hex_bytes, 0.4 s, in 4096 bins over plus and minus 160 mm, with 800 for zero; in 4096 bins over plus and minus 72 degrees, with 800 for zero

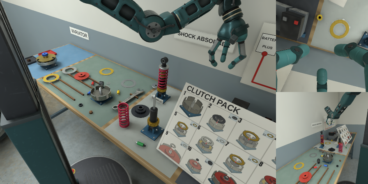R 326 323 625, 0 100 -1, -62 1 78, 46, tips 0 -31 152, 27 16 152, -27 15 152. Base. Camera 1442, 0 60 80, 100 0 0

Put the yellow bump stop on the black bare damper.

802803A3F800800800AFF800800800800800800800800800800800800
